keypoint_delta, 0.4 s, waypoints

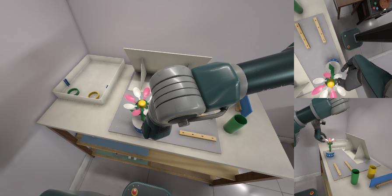R 17 342 207, -30 60 74, 18 80 -58, 11, tips 15 28 124, 16 65 126, 7 43 74, -10 40 66, -21 40 59. Base. Camera 579, 0 78 63, 100 0 0

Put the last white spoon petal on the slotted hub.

R511441475501505496499498502t500500500i500500500m500500499r500500500l500500500
